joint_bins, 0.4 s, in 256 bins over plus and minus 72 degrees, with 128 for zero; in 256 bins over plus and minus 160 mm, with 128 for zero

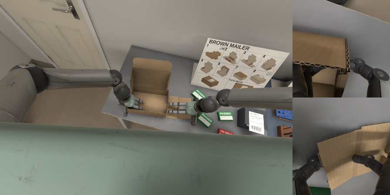R joints 62 51 -120 101 -22 -21 41, 399 -219 10, 16 25 -96, 6 96 26, 40, tips 0 -30 129, 23 100 131, 0 28 130, -23 103 129. L joints 55 31 -100 91 -55 -33 51, 419 123 11, 8 -4 -100, 2 100 -4, 5, tips 0 11 128, 23 -84 142, 0 -11 129, -23 -80 145. Torso joints 918. Base. Head 3 66. Camera 114 3 822, 41 2 -91, 5 -100 0

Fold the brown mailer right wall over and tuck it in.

131 137 130 140 138 138 121 81 128 128 128 128 127 129 128 128 128 128 128 128 128 128 128 128 128 128 128 0 128 128 128 128 128 128 128 128 128 128 128 128 128 128 128 128 128 128
